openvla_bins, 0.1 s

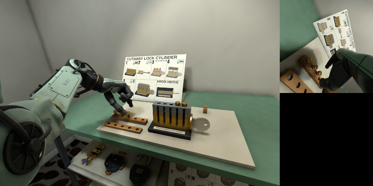R -59 66 598, 58 80 14, 40 -43 81, 24, tips 20 26 148, 20 86 150, 8 52 89, -13 48 80. Camera 358, -10 -93 -36

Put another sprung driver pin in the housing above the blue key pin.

128 131 129 128 128 128 45 128 130 128 128 126 128 128 128 128 128 128 128
